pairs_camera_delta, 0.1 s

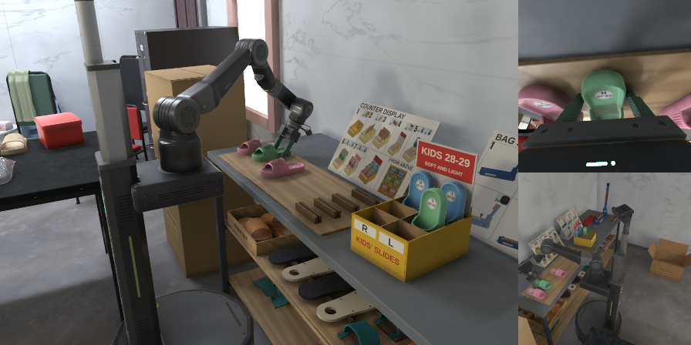R 87 -88 1934, -47 88 7, 44 30 -85, 79. Base. Camera 621, -4 -94 -35

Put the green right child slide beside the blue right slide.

position x=+1 y=+0 z=+0 grip=-40 | base forward=+0 left=+0 turn_left=+0.0
